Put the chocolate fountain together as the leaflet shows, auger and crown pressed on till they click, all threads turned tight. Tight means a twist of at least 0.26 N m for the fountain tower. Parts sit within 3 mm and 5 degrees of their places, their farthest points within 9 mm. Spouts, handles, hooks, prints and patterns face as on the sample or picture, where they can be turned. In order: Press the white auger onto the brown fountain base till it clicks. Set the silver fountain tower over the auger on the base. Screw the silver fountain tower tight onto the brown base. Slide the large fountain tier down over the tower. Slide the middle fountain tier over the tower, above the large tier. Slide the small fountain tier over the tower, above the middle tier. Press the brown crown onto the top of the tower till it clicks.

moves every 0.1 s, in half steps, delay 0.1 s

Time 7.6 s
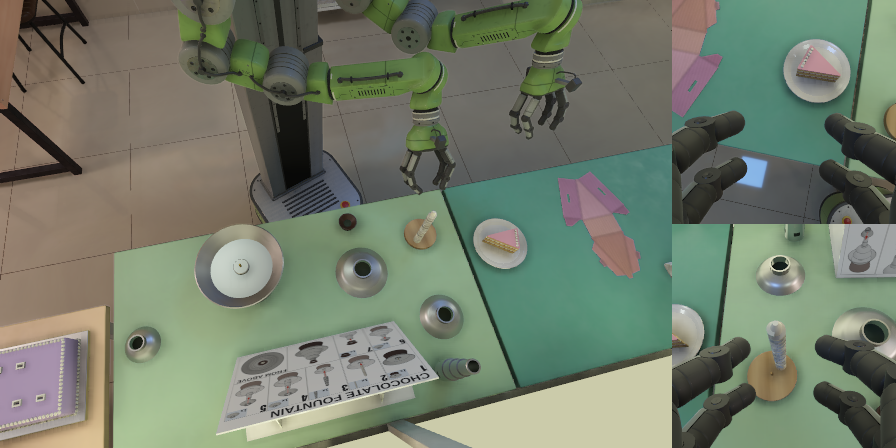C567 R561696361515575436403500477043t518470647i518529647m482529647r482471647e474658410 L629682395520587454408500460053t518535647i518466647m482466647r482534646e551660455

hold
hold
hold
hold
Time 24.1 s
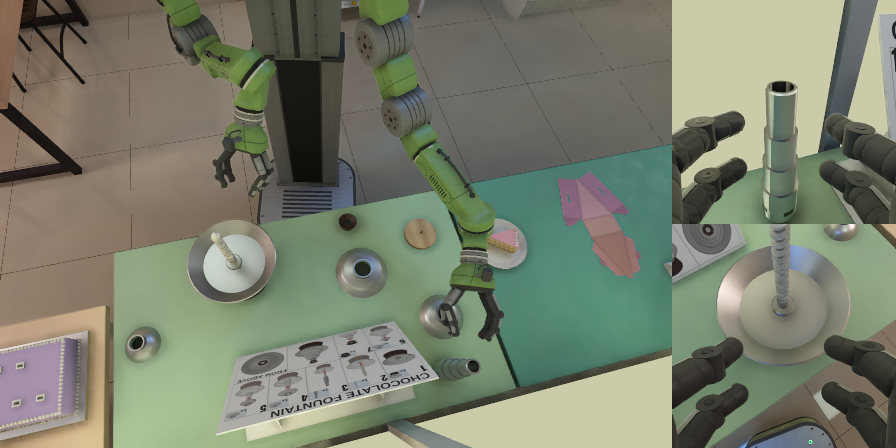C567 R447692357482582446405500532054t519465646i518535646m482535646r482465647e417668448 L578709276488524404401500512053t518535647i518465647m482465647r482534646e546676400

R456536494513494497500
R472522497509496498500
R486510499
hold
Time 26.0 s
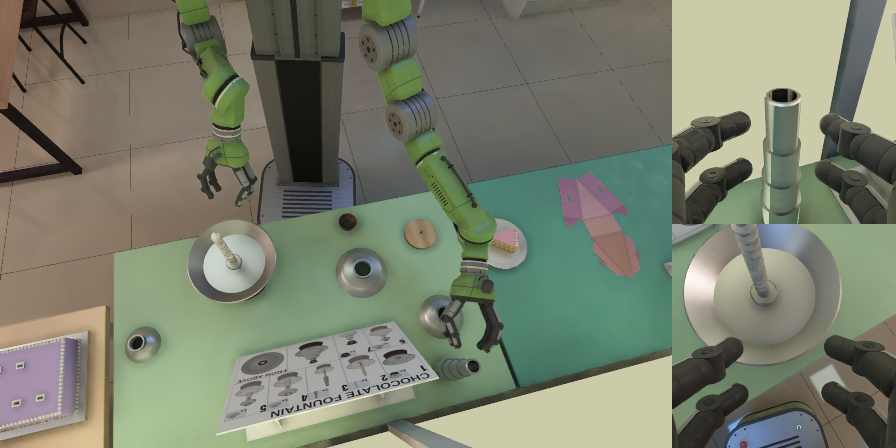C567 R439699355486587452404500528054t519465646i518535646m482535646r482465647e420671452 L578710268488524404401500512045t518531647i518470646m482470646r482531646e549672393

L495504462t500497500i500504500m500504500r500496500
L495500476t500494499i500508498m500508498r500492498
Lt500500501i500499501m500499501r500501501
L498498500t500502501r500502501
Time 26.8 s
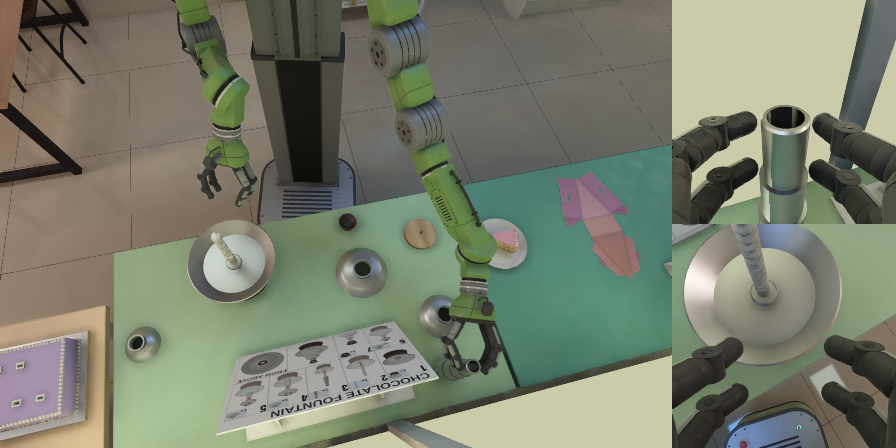C567 R439699355486587452404500528054t519465646i518535646m482535646r482465647e420671452 L577712259489524404401500511036t518526647i518474647m482474647r482526646e552666383

Lt500494500
Lt500494500i500506500m500506500r500495500
Lt500499499i500501499m500501499r500495500
Lt500496498i500505498m500505498r500497499
Lt500492497i500511496m500511496r500492497
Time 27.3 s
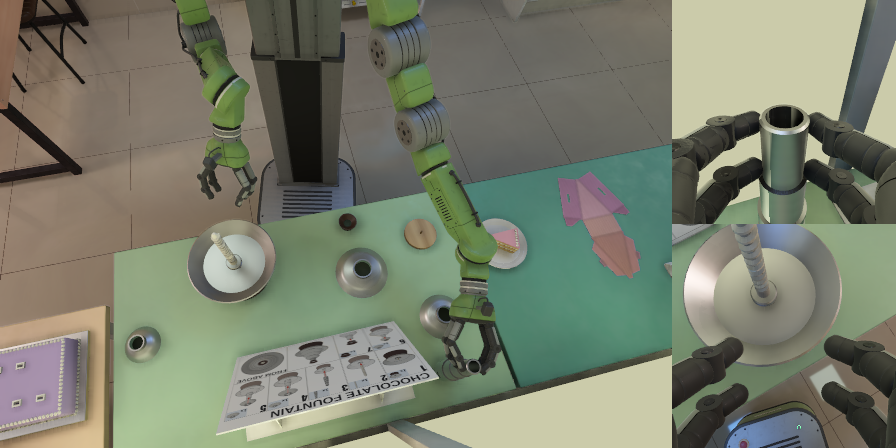C567 R439699355486587452404500528054t519465646i518535646m482535646r482465647e420671452 L577712259489524404401500511027t518521648i518478647m482478647r482522647e552666383

Lt500487496i500517494m500518494r500486495
L497496503t500487496i500518494m500519494r500484494
L497488503m500518494
L498474501m500517494
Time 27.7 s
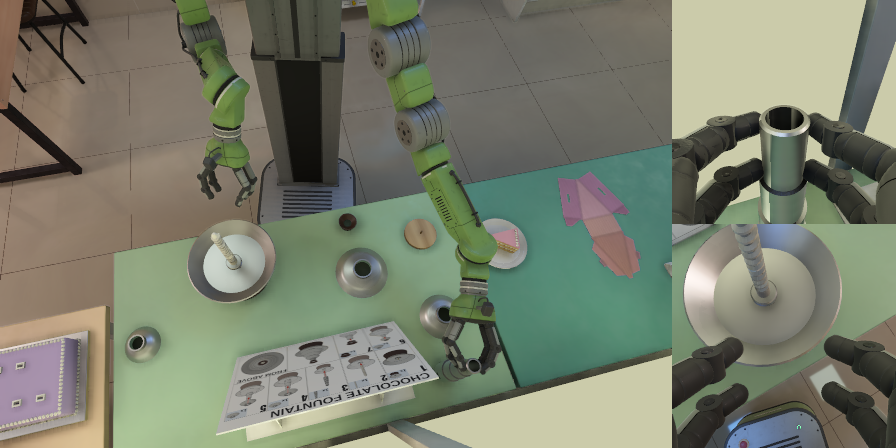C567 R439699355486587452404500528054t519465646i518535646m482535646r482465647e420671452 L577712259489524404401500511025t518520647i518479646m482479646r482521646e551666383

L497454503
L494440509500502500500
L485434519498506500500
L475436529498512500500
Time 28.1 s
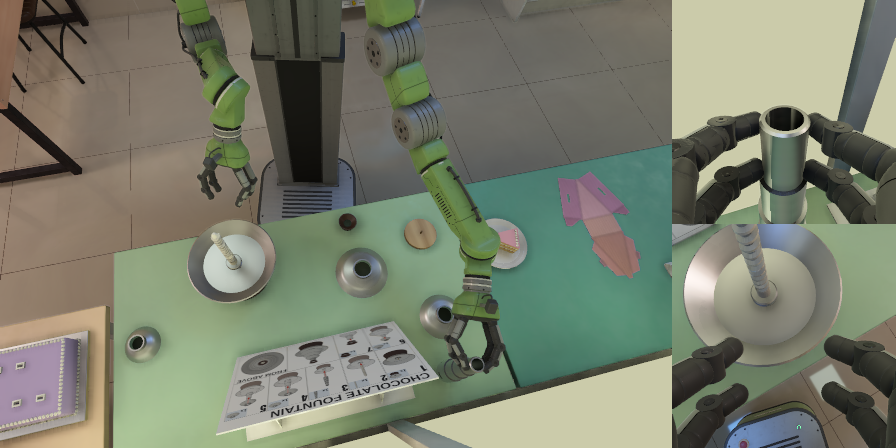C567 R439699355486587452404500528054t519465646i518535646m482535646r482465647e420671452 L577705260489525404401500512024t518520647i518480646m482480646r482521646e550667386

L463434543500518500500
L455424551500522500500
L449418558500524502500
L442416560498526501500
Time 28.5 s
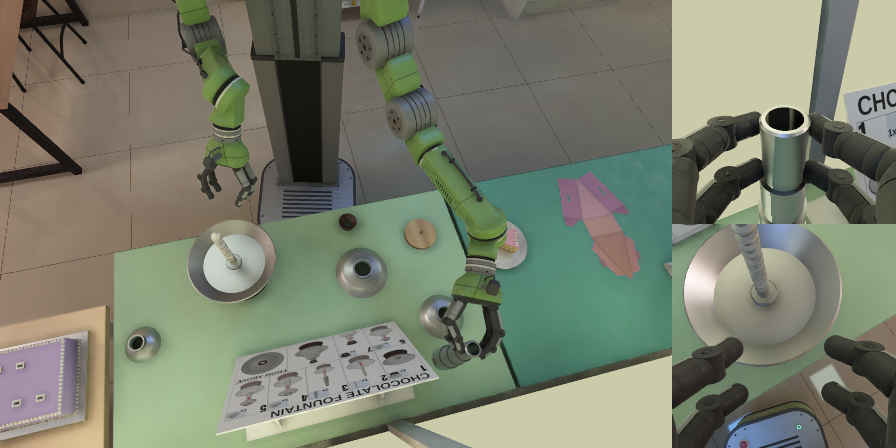C567 R439699355486587452404500528054t519465646i518535646m482535646r482465647e420671452 L570691267478525406403500522024t518520647i518480646m482480646r482521646e547669394

L436418561498530500500
L429422557498532500500
L421430553500534500500
L414438551500536502500
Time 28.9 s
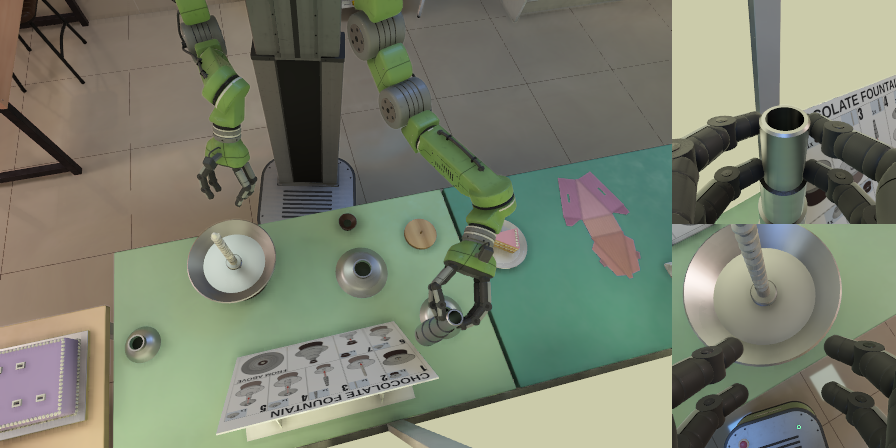C567 R439699355486587452404500528054t519465646i518535646m482535646r482465647e420671452 L557675279461524411408500540024t518520647i518480646m482480646r482521646e544669402

L406446547500538502500
L401452544498540501500
L396458541498540500500
L394462538500540500500
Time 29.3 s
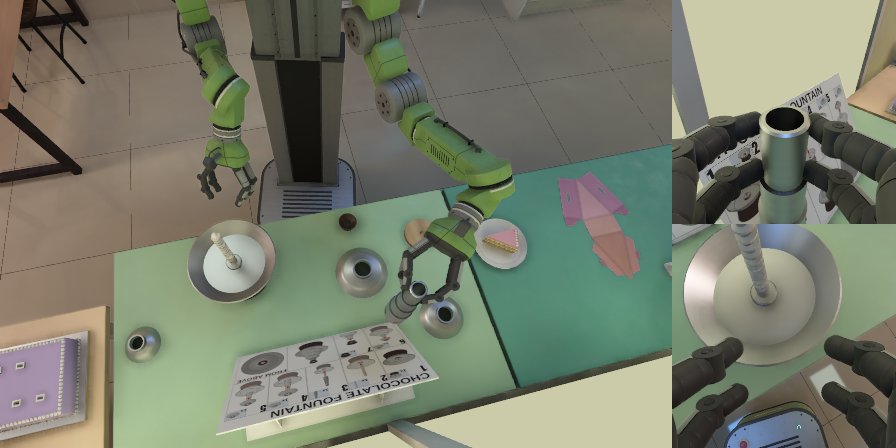C567 R439699355486587452404500528054t519465646i518535646m482535646r482465647e420671452 L538664289440524423421500561024t518520647i518480646m482480646r482521646e541667404

L392466538500540500500
L392466538500542502500
L392466538500542502500
L393464536498540501500
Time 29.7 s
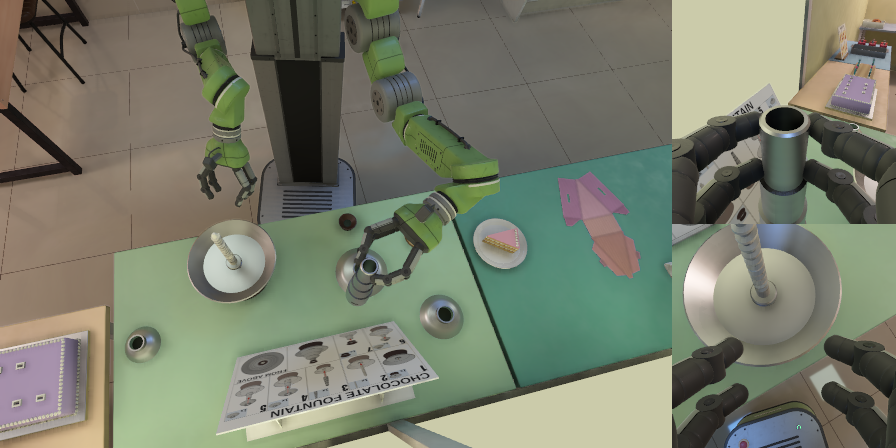C567 R439699355486587452404500528054t519465646i518535646m482535646r482465647e420671452 L516657297422525442440500580024t518520647i518480646m482480646r482521646e538665402

L393466536498540501500
L390466537500540502500
L390464537500540500500
L393466536500540500500
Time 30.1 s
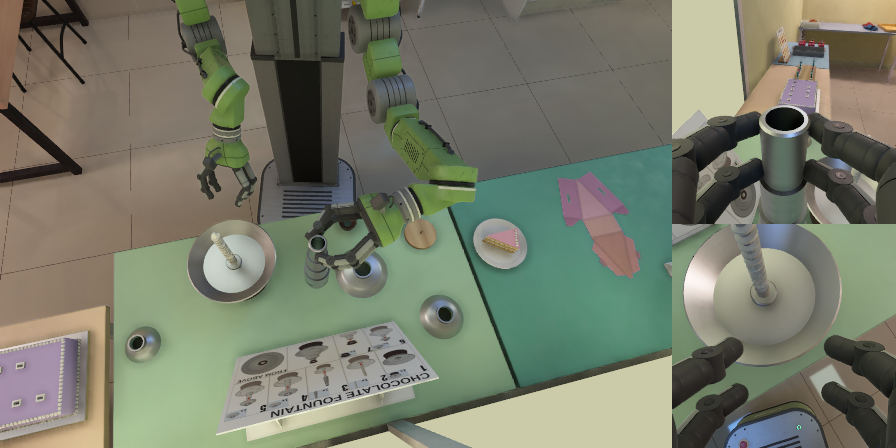C567 R439699355486587452404500528054t519465646i518535646m482535646r482465647e420671452 L493650305410524465464500593024t518520647i518480646m482480646r482521646e534662397

L393466536500540502500
L393466536500538502500
L393466536500538500500
L395464536500538500500
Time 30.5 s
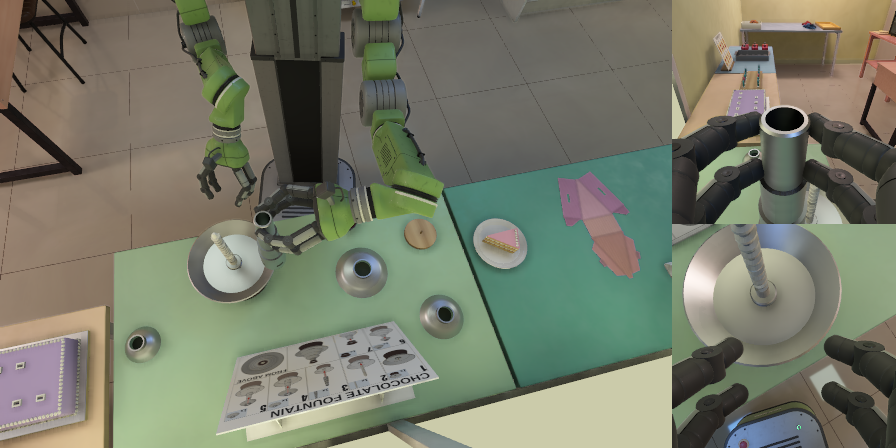C567 R439699355486587452404500528054t519465646i518535646m482535646r482465647e420671452 L471644312403524491490500600024t518520647i518480646m482480646r482521646e528657390

L395466536500538500500
L397468535500536502500
L410478532500530502500
L430490526500524500500
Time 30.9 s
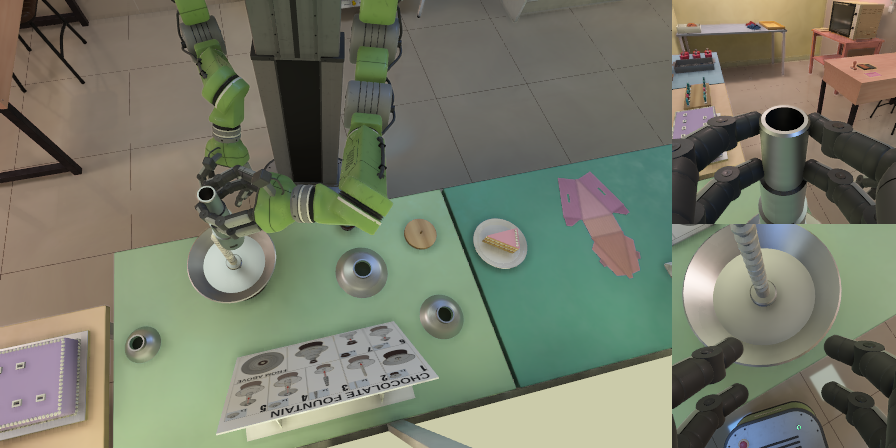C567 R439699355486587452404500528054t519465646i518535646m482535646r482465647e419671452 L449637320404524517518500598024t518520647i518480646m482480646r482521646e518649381

L461506515500514500500
L490514508
L503512503
hold
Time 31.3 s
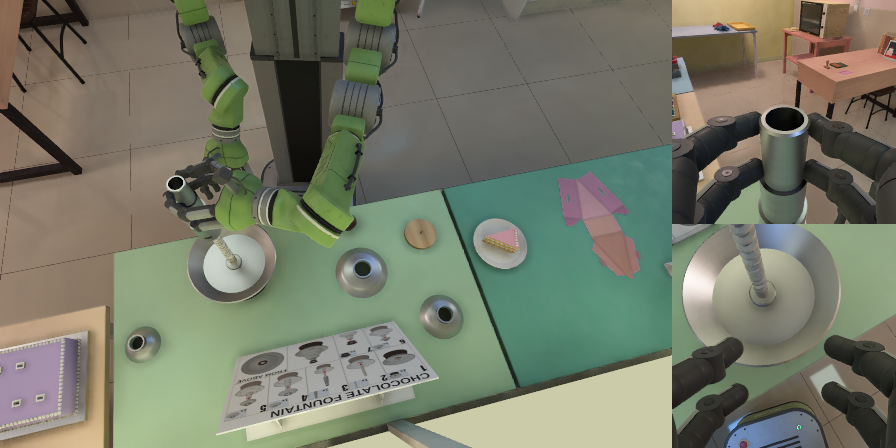C567 R439699355486587452404500528054t519465646i518535646m482535646r482465647e419671452 L439638323407524528529499596024t518520647i518480646m482480646r482521646e513646378

L503498503
hold
L500500502498500500500
L501504502497500497500
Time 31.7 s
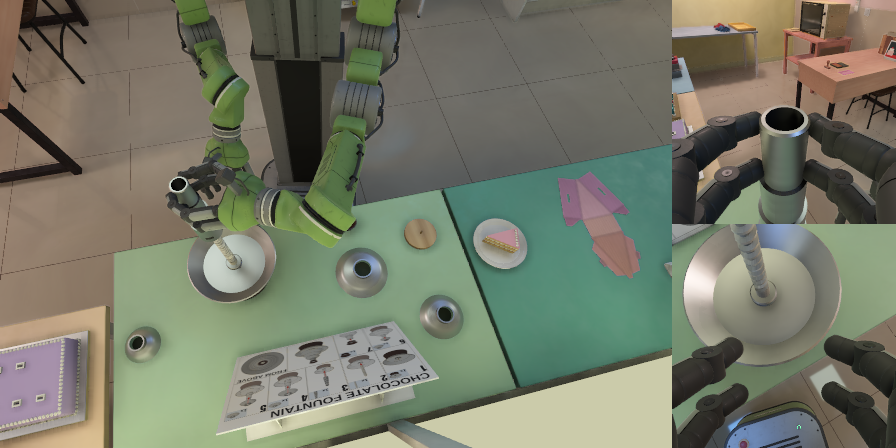C567 R439699355486587452404500528054t519465646i518535646m482535646r482465647e420671452 L439638323407524528529500596024t518520647i518480646m482480646r482521646e513647378

L501508502497500495500
L503518503497500495500
L501528504497500497500
L501536504
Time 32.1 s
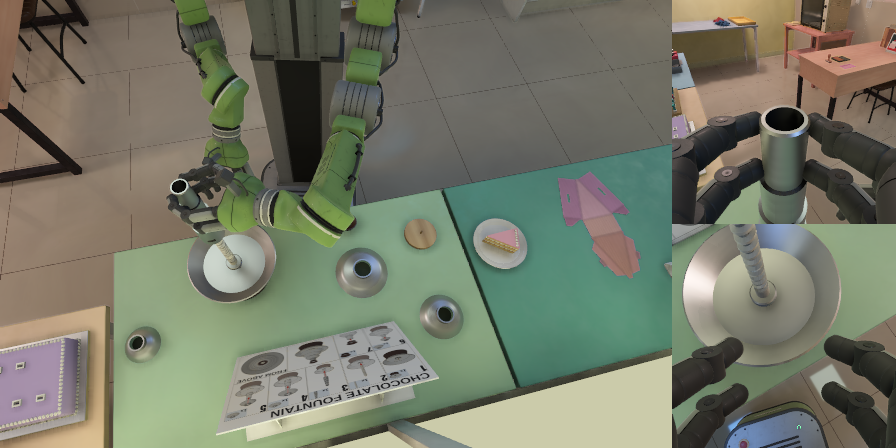C567 R439699355486587452404500528054t519465646i518535646m482535646r482465647e420671452 L439641323408527527529501596024t518520647i518480646m482480646r482521646e513647378

L501538502
L501540502
L501540502
L501544502
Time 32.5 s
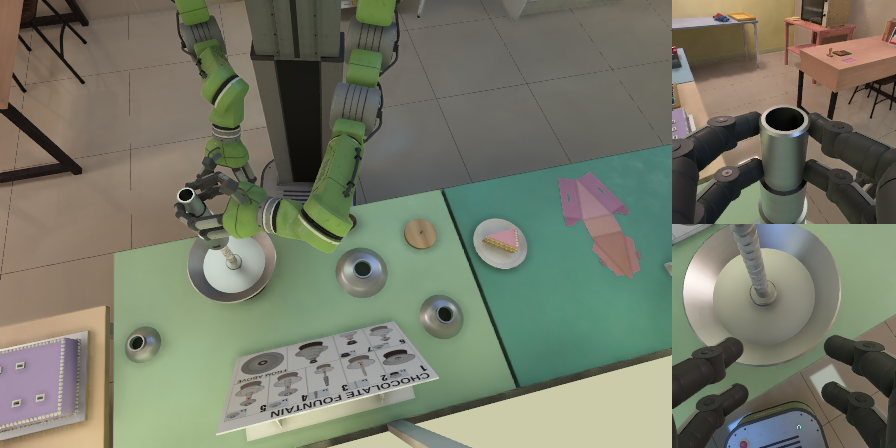C567 R439699355486587452404500528054t519465646i518535646m482535646r482465647e420671452 L439649323408527527529501596024t518520647i518480646m482480646r482521646e513650379

L501550502r500483494
L501564502
L501578502
L501586502
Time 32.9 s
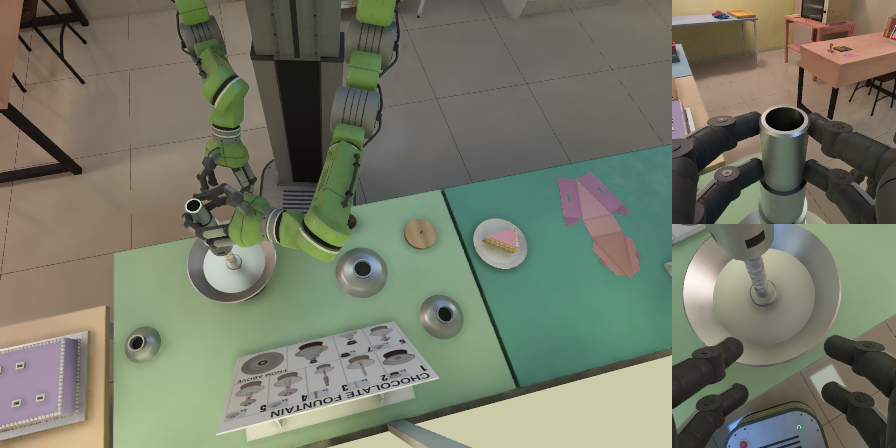C567 R439699355486587452404500528054t519465646i518535646m482535646r482465647e420671452 L439660323408527527529501596024t518520647i518480646m482480646r482521646e514654381

L501586502
L501582502
L501572502
L501556502
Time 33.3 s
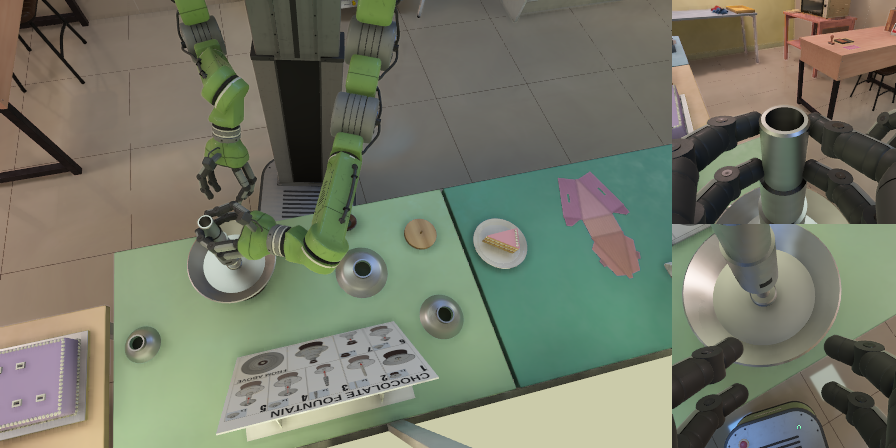C567 R439699355486587452404500528054t519465646i518535646m482535646r482465647e420671452 L439678323408527527529501596024t518520647i518480646m482480646r482521646e514659382

L501536502
L501524502
L501520502
L500516502
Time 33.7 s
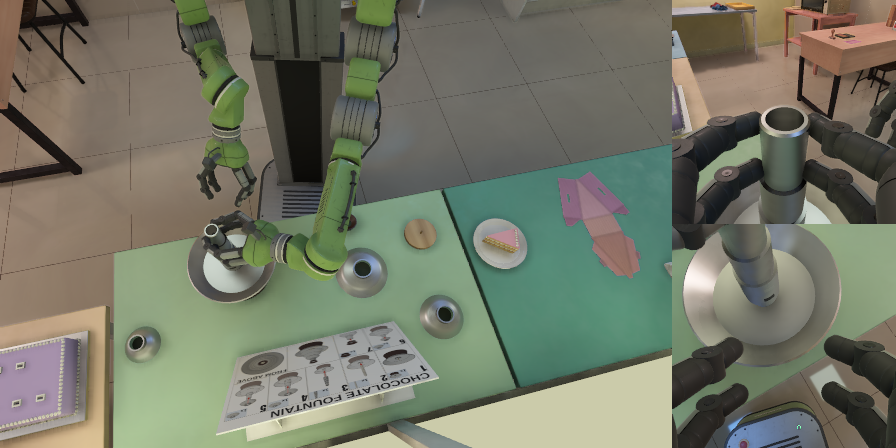C567 R439699355486587452404500528054t519465646i518535646m482535646r482465647e419671452 L439688323408527527529501596024t518520647i518480646m482480646r482521646e514661381

L500512502
L501506502
hold
hold
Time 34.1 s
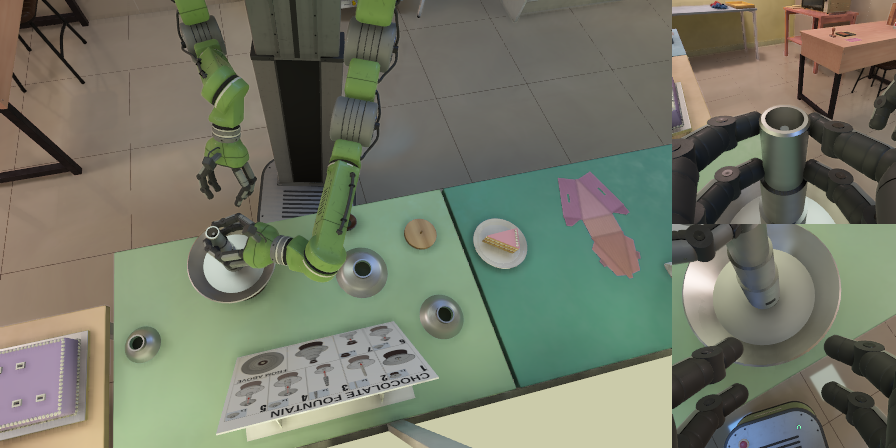C567 R439699355486587452404500528054t519465646i518535646m482535646r482465647e420671452 L439690323408527527529501596024t519520647i518479646m482480646r482521646e514662381

Lt500491497i500513496m500513496r500487496
Lt500497499i500504499m500504499r500496499
Lt500501500i500499500m500499500r500501500
Lt500501500i500499500m500499500r500501500
L501500502t500502500i500498500m500498500r500501500
Lt500502500i500498500m500498500r500502500
Lt500505500i500496500m500496500r500505500
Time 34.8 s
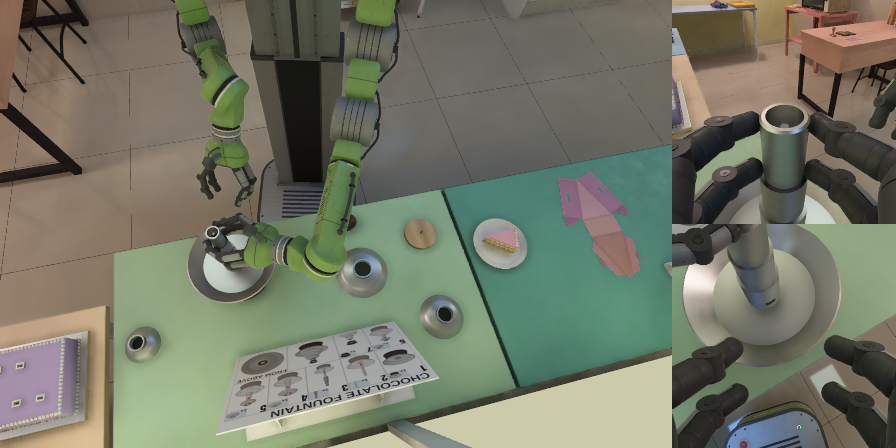C567 R439699355486587452404500528054t519465646i518535646m482535646r482465647e420671452 L439691323408527527529501596030t519523647i518477647m482477647r482523647e514662381

Lr500504500
Lr500502500
hold
L501498502t500502500i500498500m500497500r500502500
L508498500t500507500i500492500m500492500r500507500
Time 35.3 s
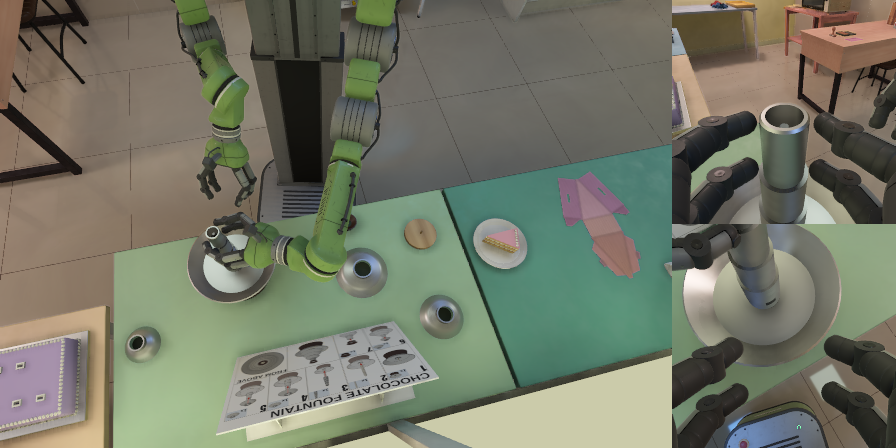C567 R439699355486587452404500528054t519465646i518535646m482535646r482465647e420671452 L439690323408527527529501596038t519527647i518473647m482474647r482527647e514662381

L521496497t500509500i500490500m500490500r500510500
R503496495502502499500 L540490489
R508488485507504498500 L559490485500498498500
R514478468513508497500e513496472 L579500488499492498500e535518510
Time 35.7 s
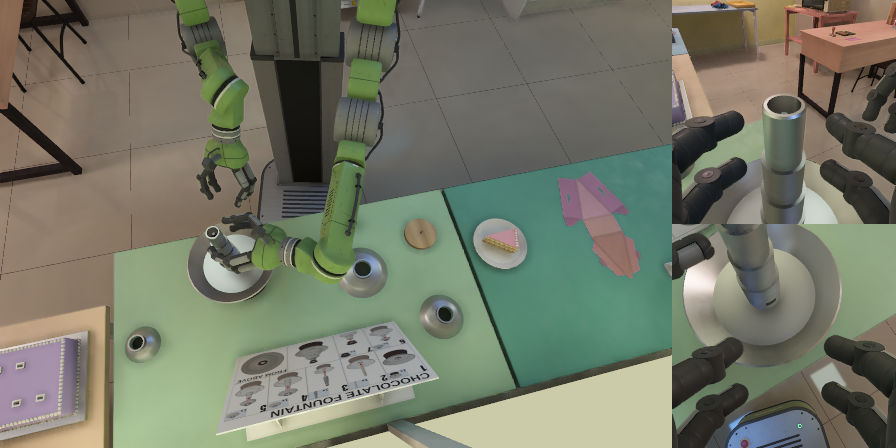C567 R439699354486587453404500529054t519465646i518535646m482535646r482465647e420671451 L445689322408527527528502596055t519536647i518464647m482465647r482536647e515661380

R521468454520512495500e540482403 L594516496499484496500t500502500i500498500m500497500r500502500
R527460441529516491500 L600532504499476494500t500507500i500493500m500492500r500507500
R529454431532518487500 L599544509500470492500t500509500i500491500m500491500r500509500
R516472444532518487500 L597554515500468492500
